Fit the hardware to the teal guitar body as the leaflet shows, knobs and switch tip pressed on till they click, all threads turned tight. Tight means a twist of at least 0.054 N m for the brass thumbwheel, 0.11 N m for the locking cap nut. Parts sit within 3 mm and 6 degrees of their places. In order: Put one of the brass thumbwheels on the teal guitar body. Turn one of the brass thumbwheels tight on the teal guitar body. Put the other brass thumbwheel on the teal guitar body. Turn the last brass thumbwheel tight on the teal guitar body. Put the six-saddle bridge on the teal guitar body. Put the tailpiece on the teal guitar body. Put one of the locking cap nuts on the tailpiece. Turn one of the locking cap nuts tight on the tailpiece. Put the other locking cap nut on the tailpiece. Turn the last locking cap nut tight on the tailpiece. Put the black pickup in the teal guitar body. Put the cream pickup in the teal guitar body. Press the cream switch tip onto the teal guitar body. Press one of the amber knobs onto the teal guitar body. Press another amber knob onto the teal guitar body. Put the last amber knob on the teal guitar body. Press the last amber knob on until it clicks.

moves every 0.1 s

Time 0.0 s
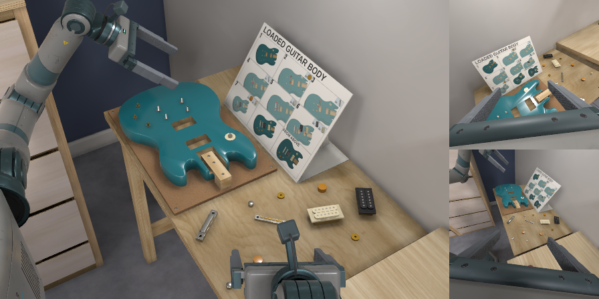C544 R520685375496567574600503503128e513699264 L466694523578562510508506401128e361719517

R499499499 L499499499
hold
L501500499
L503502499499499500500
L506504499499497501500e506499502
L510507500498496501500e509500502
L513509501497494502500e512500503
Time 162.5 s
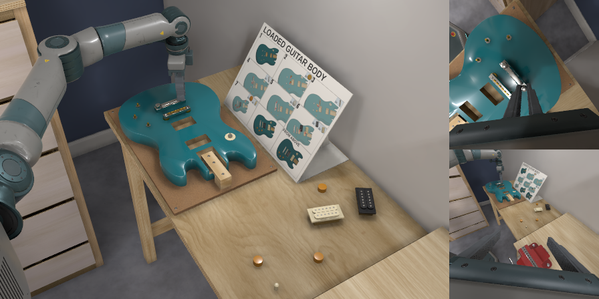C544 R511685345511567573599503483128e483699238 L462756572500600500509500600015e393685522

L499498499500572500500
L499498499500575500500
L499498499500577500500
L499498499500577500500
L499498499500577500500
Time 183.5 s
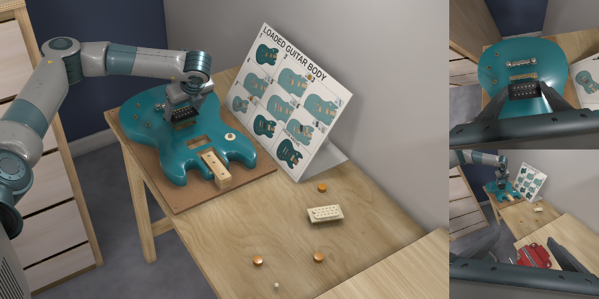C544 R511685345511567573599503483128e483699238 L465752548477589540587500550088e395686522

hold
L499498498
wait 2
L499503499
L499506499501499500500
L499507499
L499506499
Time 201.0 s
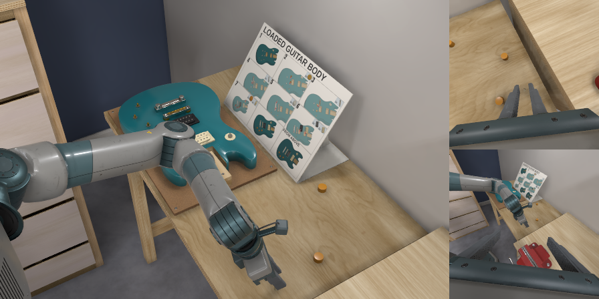C544 R511685344511567574599503483128e483699238 L529765412542590510524500403025e464720480

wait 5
L499499501
hold
hold
hold
L498509501
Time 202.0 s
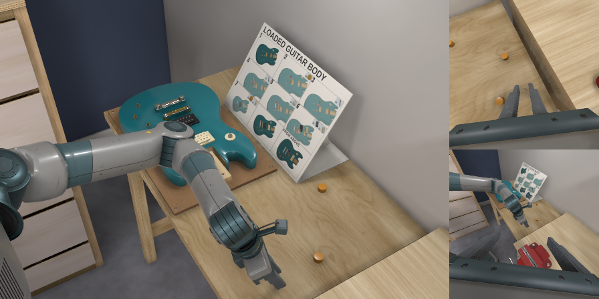C544 R511685344511567574599503483128e483699238 L529765413542590510524500403025e464720480

L497518501
L497522501
L498519501
L498513500
L498508500
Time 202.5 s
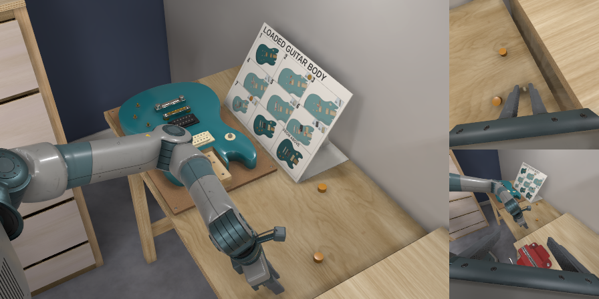C544 R511685344511567574599503483128e483699238 L529772413542590510524500403025e462723481

hold
L499501500
hold
L499499500500500500481
hold
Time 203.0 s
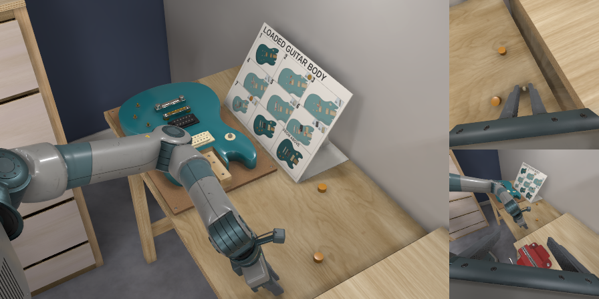C544 R511685344511567574599503483128e483699238 L528773413542590510523500403011e462724481

hold
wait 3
L499488500
L499476501
L498458505
L496446513500499501500
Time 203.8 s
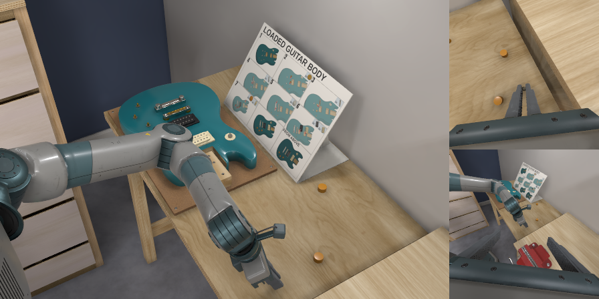C544 R511685344511567574599503483128e483699238 L528768413542590510523500403010e463721481

L492441530500496501500
L488443549500494501500
L483454566500491501500e470467543
L480467578500490501500
L478480584500489501500
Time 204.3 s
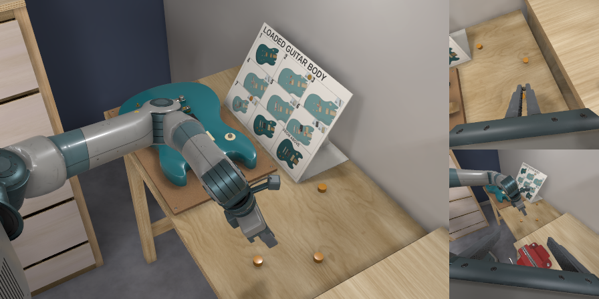C544 R511685344511567574599503483128e483699238 L524748432540591513531500405010e456709493

L477489587500489501500
L477495588500489501500
L477497589500488500500
L477498589500488500500
L477498589501488500500
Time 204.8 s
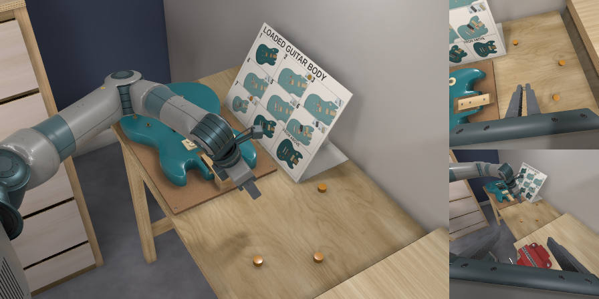C544 R511685345511567574599503483128e483699238 L515746466537591518545500411010e431702511

L477498589501488500500
L477498588501488500500
L477498589501488499500
L477499588501489499500
L477500587501489499500
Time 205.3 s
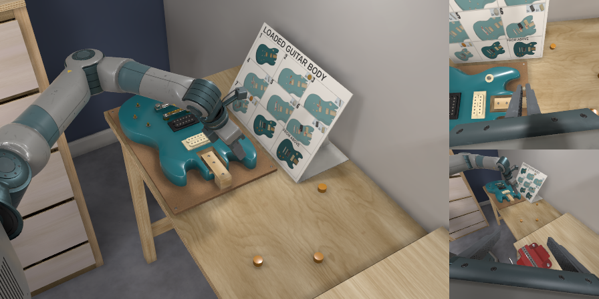C544 R511685345511567574599503483128e483699238 L507746500533591524559500419010e407692520

L477502584501489499500
L480506574501490499500
L484510560501492499500
L489513539
L494515520
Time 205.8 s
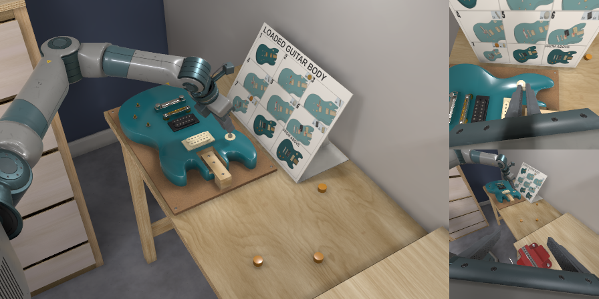C544 R511685345511567574599503483128e483699238 L500749528531591529568500427010e395686522

L497513508
L498510501
hold
L499502499
hold
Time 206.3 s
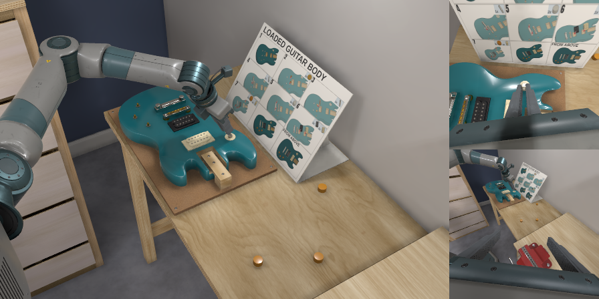C544 R511685345511567574599503483128e483699238 L499753530531590529569500427010e394686522

hold
hold
hold
L499498499
hold
L499497498
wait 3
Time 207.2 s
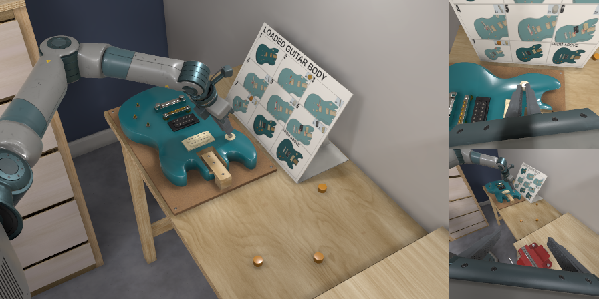C544 R511685345511567574599503483128e483699238 L499753530531591529569500427010e394686522

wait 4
L502500502
L505502505
L506503505
L505502504
L503502502
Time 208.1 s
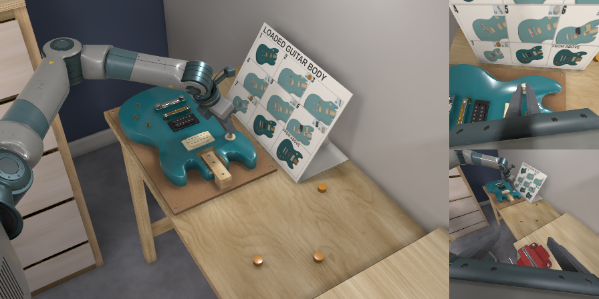C544 R511685345511567573599503483128e483699238 L501754531531591529569500427010e396687521

hold
L499503500
L499505499
L499508499
L499509499
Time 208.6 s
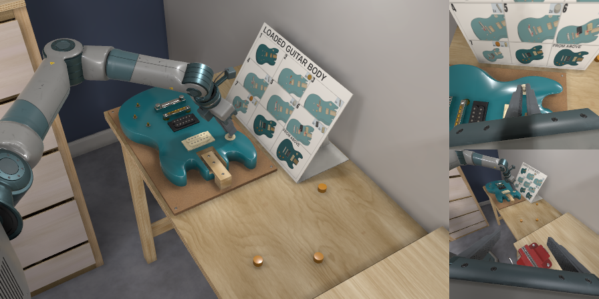C544 R511685345511567574599503483128e483699238 L501756532531590529569500427010e396687521

L498511499
L498512499
hold
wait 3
L498503499
L498500499
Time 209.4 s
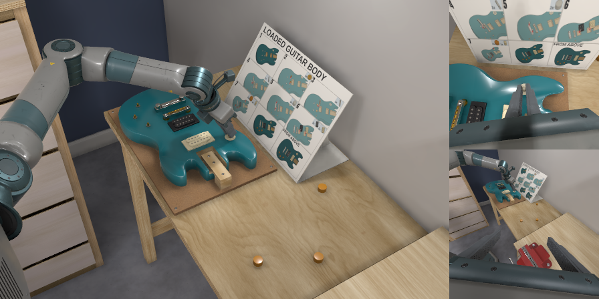C544 R511685344511567574599503483128e483699238 L501758532532590530569500427010e396688521

L499498499
L499497499
hold
hold
hold
hold
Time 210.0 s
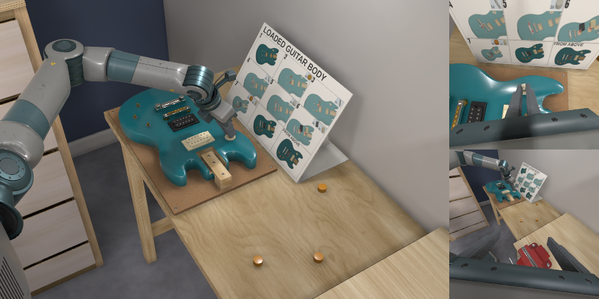C544 R511685345511567573599503483128e483699238 L501758532531591529569500427010e396688521

L499497499500500500510
L499497499500500500508
hold
L498498499
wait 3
L499486499
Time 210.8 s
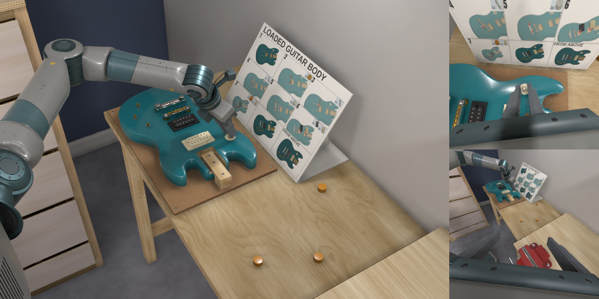C544 R511685345511567573599503483128e483699238 L501757532531591529569500427018e396688521

L501474497
L507461490
L516458478501500499500
L529466462e540514494
L541478449e553521490
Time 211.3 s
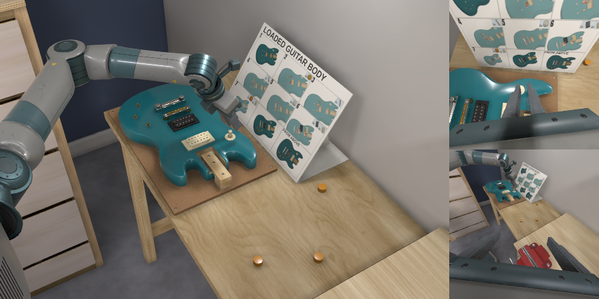C544 R511685345511567573599503483128e483699238 L505745527531590529569500427018e400689521

L550488441501500499500
L556494439
L562496442
L566497448501500499519
L571498456502500499500
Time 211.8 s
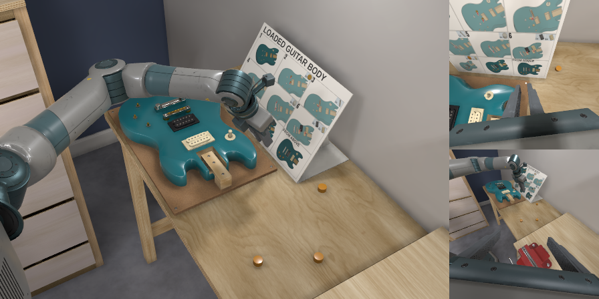C544 R511685345511567573599503483128e483699238 L528743505532590530569500427027e427698513

L575498463
L579500470502500498500
L578505475
L568522481
L553539486
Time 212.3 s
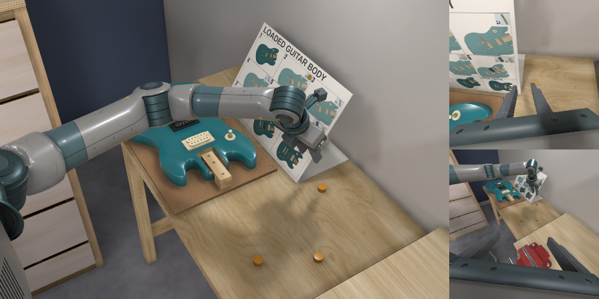C544 R512685345511567573599503483128e483699238 L558745494532589531569500427037e455703495

L533550492
L516551496
L505544499
L500534501
L499524500
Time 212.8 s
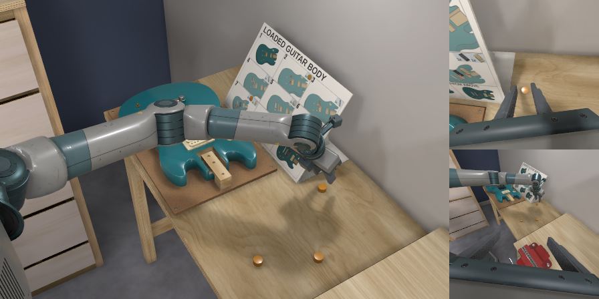C544 R511685345511567574599503483128e483699238 L566763492533589532569500427037e461710489

L499515500
L499508499
hold
hold
L499499500
